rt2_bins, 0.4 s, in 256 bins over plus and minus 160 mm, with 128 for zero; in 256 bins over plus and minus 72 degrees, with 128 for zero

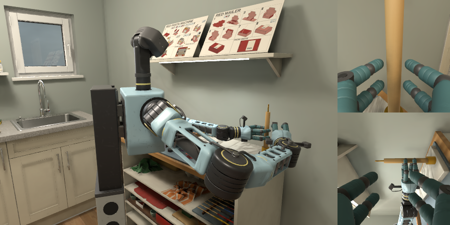R 569 -179 1089, 56 83 0, 0 0 -100, 45, tips 19 -31 131, 19 31 131, -19 31 131, -19 -31 131. L 686 36 1023, 95 -32 0, -32 -95 -1, 30, tips 19 24 131, 19 -22 131, -19 -23 131, -19 23 131. Base. Camera -85 -911 1368, 25 95 -20, 96 -26 -2

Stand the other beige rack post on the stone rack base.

0 128 128 128 128 128 128 150 128 128 128 128 128 128 128 128 128 128 128 128 119 132 128 128 128 128 179 128 127 128 128 128 128 128 128 128 128 127 128 128 128 128
